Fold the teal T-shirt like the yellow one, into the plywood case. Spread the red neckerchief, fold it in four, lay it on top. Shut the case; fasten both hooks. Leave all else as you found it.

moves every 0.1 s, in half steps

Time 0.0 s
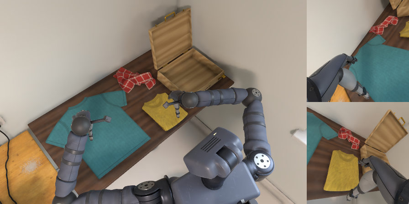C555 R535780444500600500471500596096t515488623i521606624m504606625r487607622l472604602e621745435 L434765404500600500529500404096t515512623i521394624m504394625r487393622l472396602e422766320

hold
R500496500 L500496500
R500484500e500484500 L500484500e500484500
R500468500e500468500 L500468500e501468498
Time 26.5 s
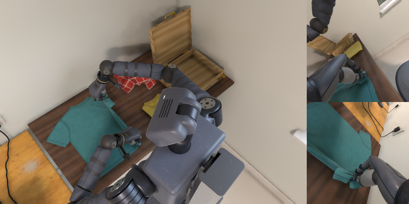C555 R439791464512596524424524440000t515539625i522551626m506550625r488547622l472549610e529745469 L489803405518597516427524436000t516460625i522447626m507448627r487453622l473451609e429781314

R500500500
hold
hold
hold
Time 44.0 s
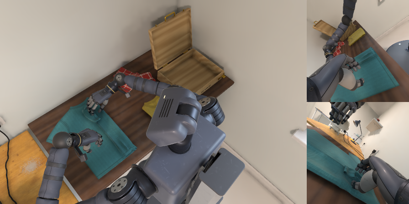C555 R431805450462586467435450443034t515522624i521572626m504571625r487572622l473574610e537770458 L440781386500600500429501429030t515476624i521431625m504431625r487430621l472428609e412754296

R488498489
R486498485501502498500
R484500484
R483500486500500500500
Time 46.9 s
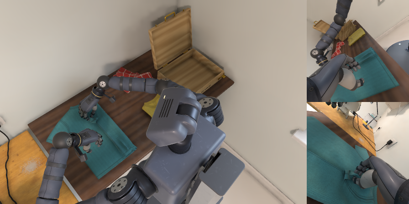C555 R423807443490599491426486434008t515535625i521559625m504558626r487558622l472561609e522759458 L440781386500600500429501429030t515476624i521431625m504431625r487430621l472428609e412755296

R502500501500500500500t500505500i500495500m500494500r500494500l500495500
Rt500505500i500495500m500494500r500494499l500495500
R502500501t500506499i500494499m500493499r500494499l500495500
R502502501t500507499i500494499m500493499r500494500l500495500
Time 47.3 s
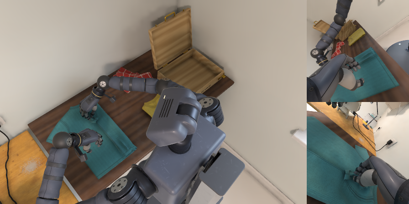C555 R424807443490599491426486434000t515538625i521554626m503552626r487551621l472555609e522759459 L440781386500600500429501429030t515476624i521431625m504431625r487430621l472428609e412755296

Rt500508499i500494499r500495500l501495500
R502500501t500503499i500494499m501495499l501495500
Ri500493498
Rt500513496i499493498m501494497
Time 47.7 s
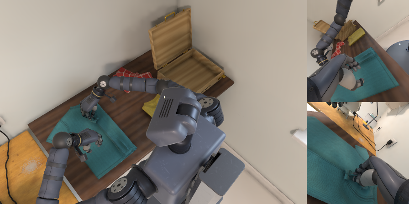C555 R424807443490599491426486434000t515536626i522551626m504550627r487547621l473550609e523759459 L440781386500600500429501429030t515476624i521431625m504431625r487430621l472428609e412755296

Rt502529489i498487495m501491495
Rt504542479i497481490m501487493
Rt505544476i498478488m502486492
Ri498477488
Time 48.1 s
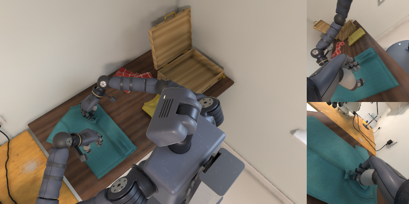C555 R424807443490599491426486434000t516541625i522553626m505551627r487547621l473549609e523759459 L440781386500600500429501429030t515476624i521431625m504431625r487430621l472428609e412755296

hold
hold
hold
R498490496507498497500
R495482494515496493500
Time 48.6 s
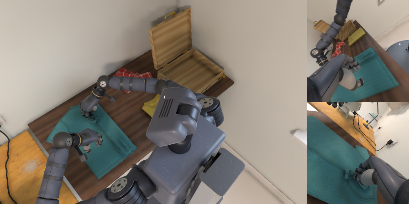C555 R424806443490599493426488434000t515541625i521554626m503550627r487547621l473549609e522758459 L440781386500600500429501429030t515476624i521431625m504431625r487430621l472428609e412755296

R490478490521496490500
R489478488524494490500
R489482488527494489500
R489488488528494488500
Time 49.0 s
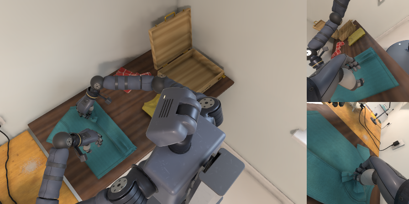C555 R422802442498599510429506430000t515541625i521554626m503550627r487547621l473549609e516752459 L440781386500600500429501429030t515476624i521431625m504431625r487430621l472428609e412755296

R488490486526494487500
R488492486525492488500e461466485
R489496488521494490500
R492498490517496493500
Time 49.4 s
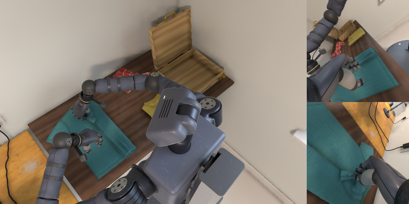C555 R419801440505596529433525430000t515542625i521554626m503550627r487547621l473549609e508745455 L440781386500600500429501429030t515476624i521431625m504431625r487430621l472428609e412755296

R496498495
R498498499504498498500
hold
hold
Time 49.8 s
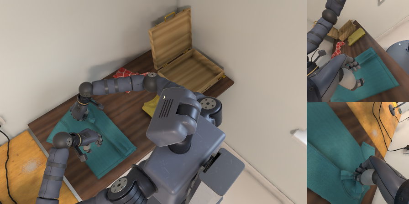C555 R419800439507594534435530430000t515542625i521554626m503550627r487547621l473549609e506744454 L440781386500600500429501429030t515476624i521431625m504431625r487430621l472428609e412755296

hold
R500504497503500495500
R496506495511498488500
R493508493517496485500
